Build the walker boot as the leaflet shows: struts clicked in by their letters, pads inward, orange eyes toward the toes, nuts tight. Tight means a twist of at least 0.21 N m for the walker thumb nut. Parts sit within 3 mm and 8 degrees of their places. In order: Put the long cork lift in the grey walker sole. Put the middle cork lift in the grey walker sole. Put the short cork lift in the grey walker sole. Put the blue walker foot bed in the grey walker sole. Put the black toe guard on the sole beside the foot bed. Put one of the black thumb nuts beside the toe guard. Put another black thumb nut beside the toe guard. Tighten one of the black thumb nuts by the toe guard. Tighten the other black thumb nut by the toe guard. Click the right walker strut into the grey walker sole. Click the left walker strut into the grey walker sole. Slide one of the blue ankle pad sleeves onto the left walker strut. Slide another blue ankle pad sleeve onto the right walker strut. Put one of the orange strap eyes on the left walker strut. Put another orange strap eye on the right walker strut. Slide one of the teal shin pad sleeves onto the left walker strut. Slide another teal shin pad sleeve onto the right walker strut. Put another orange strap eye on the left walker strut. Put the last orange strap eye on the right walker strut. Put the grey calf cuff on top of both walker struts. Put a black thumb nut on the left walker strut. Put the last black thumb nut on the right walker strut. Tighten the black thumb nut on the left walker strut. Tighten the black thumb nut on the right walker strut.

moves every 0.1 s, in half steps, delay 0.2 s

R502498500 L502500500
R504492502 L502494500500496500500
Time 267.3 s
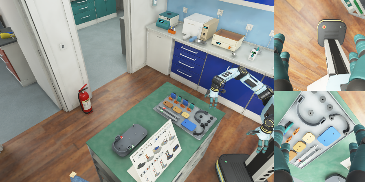C542 R648763510500600500502500400112t519434631i519566631m481566631r481434631e710721552 L692758412500600500498500600112t519566631i519434631m481434631r481566631e736718351

R506480504t500501500i500499500m500499500r500501500 L500486500500488498500
R525472515500502500500t500512500i500488500m500488500r500512500 L496482500502470496500
R550470534500506500500 L492482500504450492500
R580482556500508500500t500511500i500489500m500489500r500511500 L490488500506430490500
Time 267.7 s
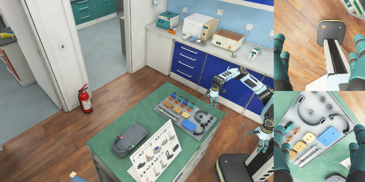C542 R648761510500600500502500400110t519437631i519564632m481564632r481436632e711721552 L691757412501600500492500600112t519566631i519434631m481434631r481566631e735718351

R599502573500510500500t500510499i500490499m500490499r500510499 L488492501507420488500e500490508
R610520581500512500500t500511500i500490500m500490500r500510500 L486496501507414488500
R614530583500512498500t500511500i500489500m500489500r500511500 L486496501507412488500
R616532583500512498500t500512500i500489500m500489500r500511500 L484498499507412488500
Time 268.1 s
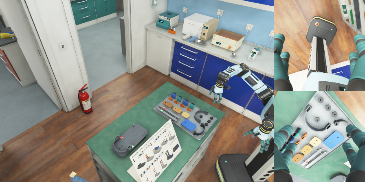C542 R660760519499600500498500400085t519450631i519551631m481551631r481449631e718721562 L689755412505600505457498590112t519566631i519434631m481434631r481566631e735717352

R616532581500512496500t500512500i500489500m500489500r500511500 L484498497509412488500
R614532581500512496500t500512500i500489500m500489500r500511500 L486500497510412490500e510498494
R616532581500514496500t500511500i500489500m500489500r500511500 L486500497512412495500e519500489
R616532581500512498500t500505500i500489500m500489500r500511500 L488498497512414499500e525502485
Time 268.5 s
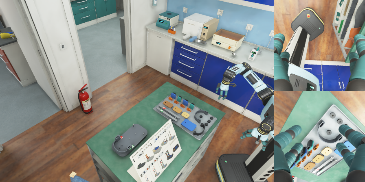C542 R678765532499600500491500400058t519464631i519539631m481539631r481461631e733729578 L686755412508599513419499558112t519566631i519434631m481434631r481566631e736716352

R616534581500512498500t500504500i500495500m500495500r500505500 L488498497514414501500e521516479
R597530567500510496500 L490498498512426501500e513522479
R570522547500508496500t500506499i500494499m500494499r500506499e566556511 L492498498510446500500e505518486
R545514530502506496500t500501499i500498499m500498499r500502499e548522504 L496500498506466500500e504512490
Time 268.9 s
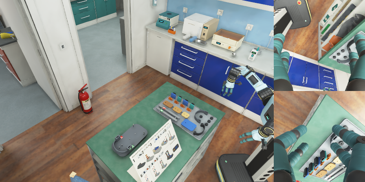C542 R698771547498600499483499401040t519473631i519529632m481529632r481471632e755748589 L684755412499597523400497507112t519566631i519434631m481434631r481566631e740718349

R531508521t500499500i500498500m500498500r500502500e538506502 L496500498504478500500
R529506519t500498500e532504499 L498500498504480500500
R529506517502502498500e530508499 L500498498504482500500
R529506517500504498500e532510501 L500500500504482500500
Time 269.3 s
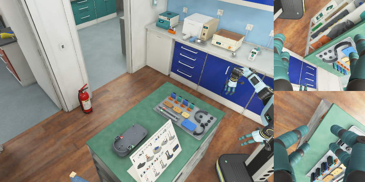C542 R704773552500600500481500402037t519473631i519527631m481527631r481473631e762752589 L682755412495596526401498490112t519566631i519434631m481434631r481566631e740720347

R527508517e530508499 L500500500504482500500
R525506517500504500500 L498500500502480500500
R533518524 L496498498504468500500
R549538532500506500500e583512488 L494498498508448500500e509514488
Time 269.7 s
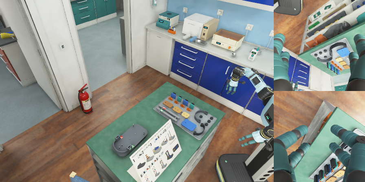C542 R708774555500600500479500402037t519474631i519527631m481527631r481473631e766753589 L682755412493596527402498481112t519566631i519434631m481434631r481566631e741720347

R552550534e593502480 L492498498512428503500
R541550526e581492482 L492500500512418507500e515518485
R523534515502502500500e549486486 L490498500512414511500e515514489
R508520504 L488500499509412512500
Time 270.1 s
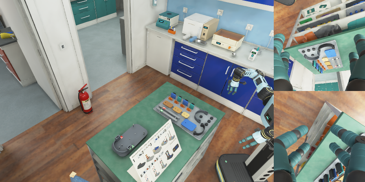C542 R716781560500600499476499403037t519474631i519527631m481527631r481473631e781754587 L680755412482594527415499447112t519566631i519434631m481434631r481566631e744722345

R502508500 L486498501509412512500e504500498
L488498501507412512500e498492504
L488500501507414514500
L490502502507416514500
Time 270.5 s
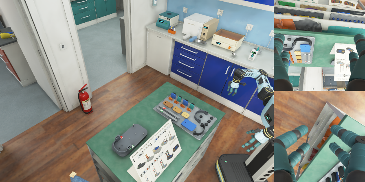C542 R716784561500600500476500403037t519474631i519527631m481527631r481473631e784753586 L677755412464591518451498413112t519566631i519434631m481434631r481566631e745722344

L490508502507428512500
R502498500 L494514502506446508500
L496516500504466506500
hold
